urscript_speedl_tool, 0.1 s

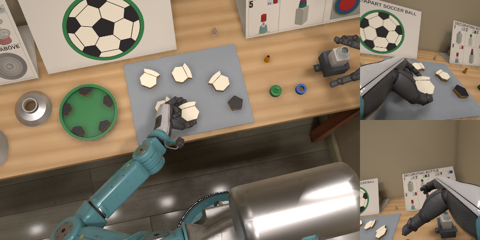R 407 1081 430, -78 59 20, 15 -13 98, 96, tips 15 -12 123, 21 106 124, 4 106 125. L 23 1294 355, 72 61 32, 40 0 -91, 36, tips 15 -10 125, 15 -80 126, 6 -44 68. Base. Camera 1352, 0 97 25, 100 0 0

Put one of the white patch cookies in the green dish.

speedl(in_tool([0.000, 0.000, 0.000, 0.00, 0.00, 0.00]), a=5) # right
rq_move(0) # right
set_thumb([0.000, 0.000, 0.000]) # right
set_index([0.000, 0.000, 0.000]) # right
set_middle([0.000, 0.000, 0.000]) # right
speedl(in_tool([-0.110, -0.125, -0.144, 0.28, 0.00, -0.23]), a=5) # left
rq_move(197) # left
set_thumb([0.000, 0.000, 0.000]) # left
set_index([0.000, 0.000, 0.000]) # left
set_middle([0.000, 0.000, 0.000]) # left
set_base([0.000, 0.000, 0.00])
